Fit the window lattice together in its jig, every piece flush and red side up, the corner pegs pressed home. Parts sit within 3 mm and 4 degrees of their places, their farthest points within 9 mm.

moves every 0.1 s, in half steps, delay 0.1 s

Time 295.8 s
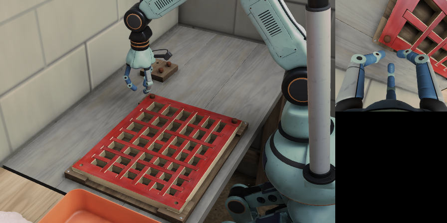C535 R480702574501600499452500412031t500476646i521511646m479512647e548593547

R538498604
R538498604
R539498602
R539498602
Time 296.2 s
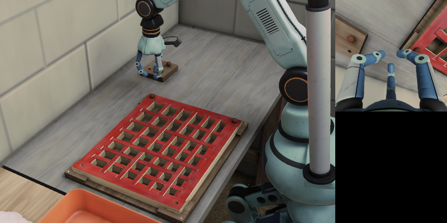C535 R488702596501600499452500412031t500476646i521511646m479512647e550595555

R537500601
R537500601
R536500596
R532502587
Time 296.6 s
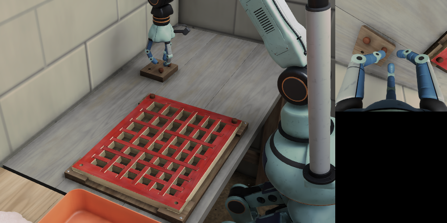C535 R497702618501600499452500412031t500476646i521511646m479512647e551598564

R524510564
R514518540
R506518517
R502514505502498501500
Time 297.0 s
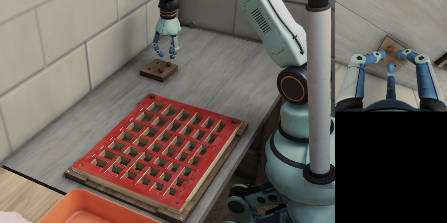C535 R502704632501600499452500412031t500476646i521511646m479512647e551602572

R500508500
hold
hold
R500500500
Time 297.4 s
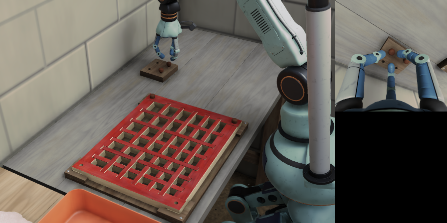C535 R503706633501600500453500412031t500476646i521511646m479512647e550603572

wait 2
R501514498
R499526497
R498530499
R500528500
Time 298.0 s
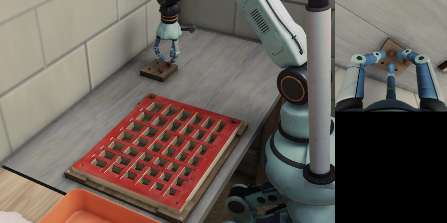C535 R503708633501600500452500412031t500476646i521511646m479512647e550604573

R500524500
R500518500
R500510500
hold
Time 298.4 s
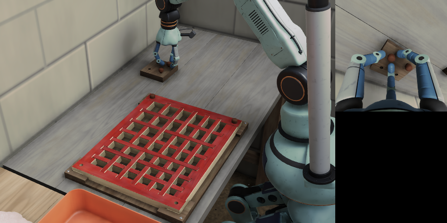C535 R503714633501600500452500412031t500476646i521511646m479512647e549606574

hold
hold
Rt500511500i490495500m510494500
hold
Ri492496500m508496500
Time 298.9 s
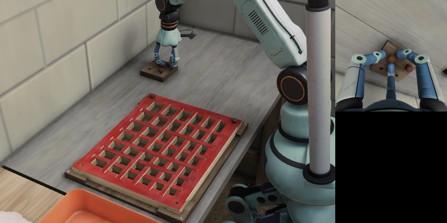C535 R503714633501600500452500412031t500477646i521511646m479512647e548606574

Rt500503498i494497497m506497497
Rt500508495i488493492m513493492
Rt500513492i482490488m519489487
Rt500514493i482490489
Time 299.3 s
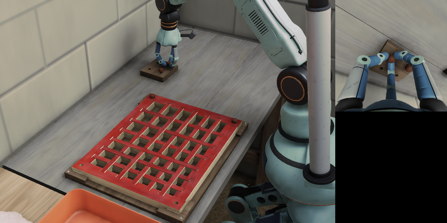C535 R503714633501600500452500412015t500485646i514507646m487508647e548606574

Rm517490489
hold
hold
R500494500
R500486500
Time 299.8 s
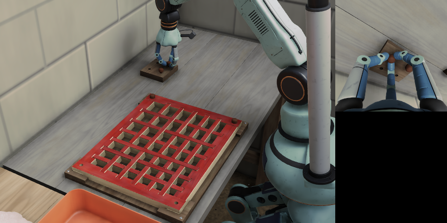C535 R503714633501600500452500412013t500486646i513507646m487507646e548606574

R500478500
R500472500
R501458498
R499446493
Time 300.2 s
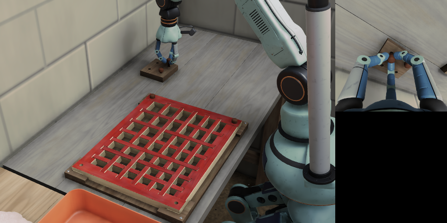C535 R503711633501600500452500412013t500486646i513507646m487507646e550604573

R501442466
R501450436
R501470411
R502490398
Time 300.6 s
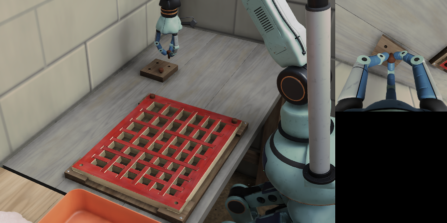C535 R503698626501600500452500412013t500486646i513507646m487507646e553597566

R502498394
R501500393
R502500394
R502500394
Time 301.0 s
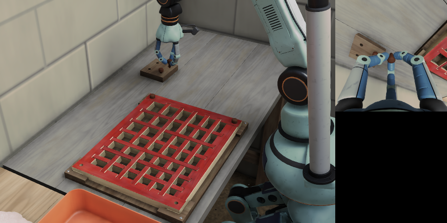C535 R503697603501600501452501412013t500486646i513507646m487507646e558589553

R502500394
R501500393
R502500394
R502500394
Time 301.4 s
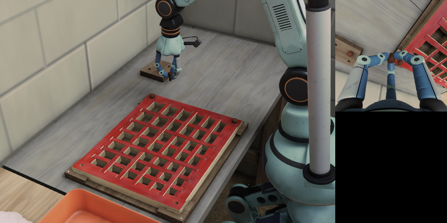C535 R503697583501600501452501412013t500486646i513507646m487507646e564584543

R501500395
R501500395
R502500394
R502500394
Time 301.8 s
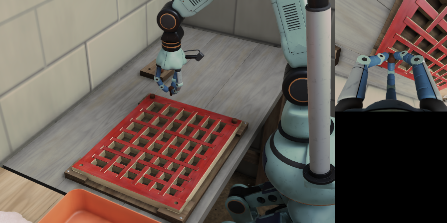C535 R503697557501600501453501412013t500486646i513507646m487507646e569581537

R500500394
R500500394
R501500393
R502500394
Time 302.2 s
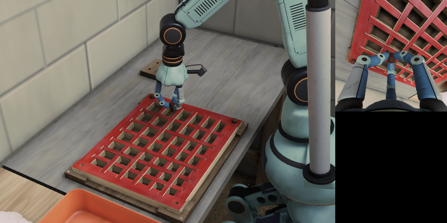C535 R503697537501600501453502412013t500486646i513507646m487507646e572580534

R502500394
R502500391
R501502393
R501502393
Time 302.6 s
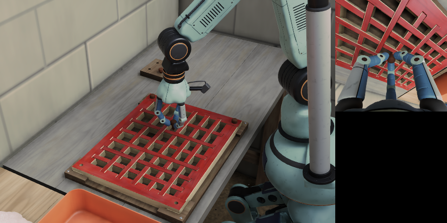C535 R504697511501600502453502412013t500486646i513507646m487507646e569581530

R501500393
R501500393
R501500393
R500500394
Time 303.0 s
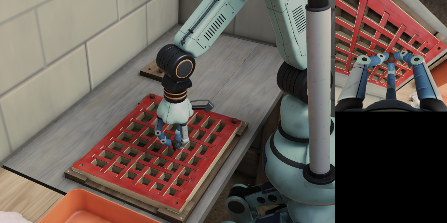C535 R504697487501600502453502412013t500486646i513507646m487507646e564583524

R501500393
R501502395
R502504402497500498500
R502508414
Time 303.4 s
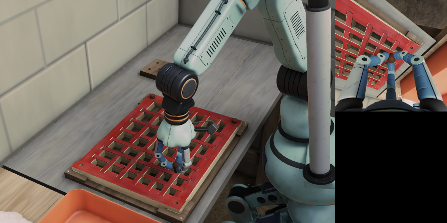C535 R504697464500600502453502412013t500486646i513507646m487507646e557587513

R501520441
R501530466
R499524486
R499514497
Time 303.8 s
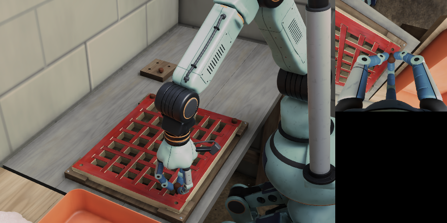C535 R504701451501600501452502412013t500486646i513507646m487507646e553591505

R499508502i482490489m516490490
hold
R500502500
hold
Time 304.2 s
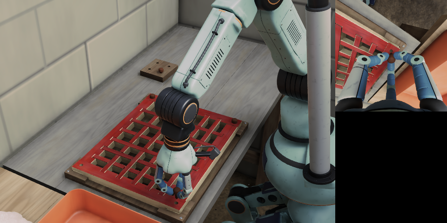C535 R504703450501600500453501412013t500486646i513507646m487507646e552592504

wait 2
R500504500
R500510500502500501500
R500512500
R500512500
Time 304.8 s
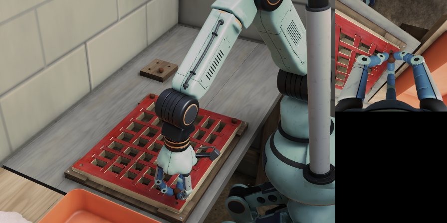C535 R504704450501600501453501412013t500486646i513507646m487507646e552592504

R500512500
R500512500
R500512500
R500510500
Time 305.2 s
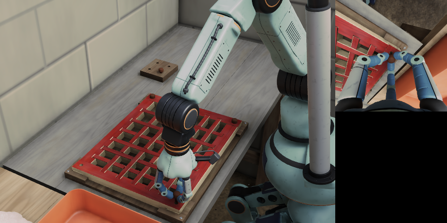C535 R504707450501600501453502412013t500486646i513507646m487507646e551593503

R500510500
R500510500
R500510500
R500508500
